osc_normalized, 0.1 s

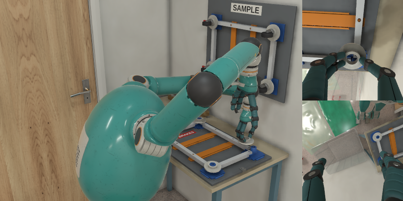R 366 -243 1191, 0 0 -100, 0 100 0, 126, tips 0 -75 146, 12 74 147, -12 74 147. L 564 96 898, -1 -1 -100, 94 35 -2, 32, tips 0 24 145, 12 -25 146, -12 -25 146. Base. Camera -162 -1238 1691, 18 91 -38, 98 -20 -3

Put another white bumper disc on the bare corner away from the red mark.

[0.000, 0.000, 0.000, 0.000, 0.000, 0.000, -1.00, 0.000, 0.000, 0.000, 0.000, 0.000, 0.000, 0.000, 0.000, 0.000, 0.049, -0.060, -0.003, 0.000, 0.000, 0.000, 0.73, 0.000, 0.000, 0.000, 0.000, 0.000, 0.000, 0.000, 0.000, 0.000, 0.000, 0.000, 0.000]
